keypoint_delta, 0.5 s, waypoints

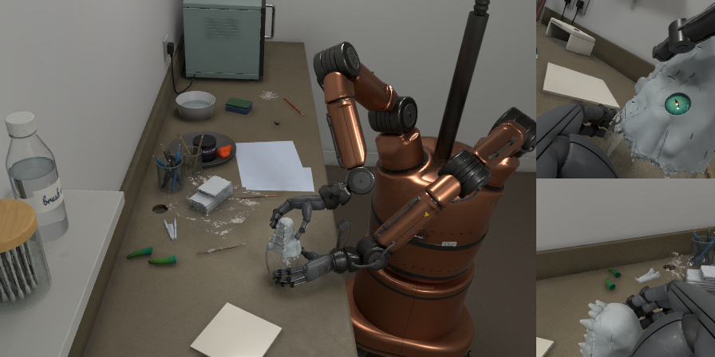R 78 817 999, -46 60 -66, -82 -1 57, 58, tips 13 5 105, 18 74 106, 3 75 105, -10 75 102. L 84 915 991, -85 24 47, 48 0 88, 81, tips 13 19 99, 17 -96 101, 3 -97 102, -11 -97 98. Camera 957, 2 56 83, 100 -4 0

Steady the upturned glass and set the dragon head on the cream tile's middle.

R499501498504500498496501503t500500500i500500500m500500500r500500500 L500500500493500486508500513t500491504i500512504m500514503r500517504
